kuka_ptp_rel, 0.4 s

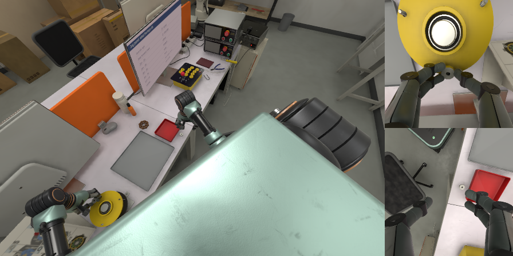R joints 5 3 101 3 -106 -41, 440 -255 198, 0 0 -100, 75 66 0, 58, tips 0 -38 145, 12 37 146, -12 37 147. L joints -3 18 98 19 -92 -70, 405 325 142, 2 -3 -100, -30 95 -4, 14, tips 0 17 145, 12 -14 146, -12 -15 146. Torso joints 892. Base. Camera 105 -40 886, 39 -30 -87, -60 -80 0

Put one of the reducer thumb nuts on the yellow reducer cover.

R: GRIP(58.4)
L: PTP_REL {A1 1.62, A2 -0.24, A3 -1.70, A4 0.24, A5 -1.84, A6 -47.98}
L: GRIP(0.0)
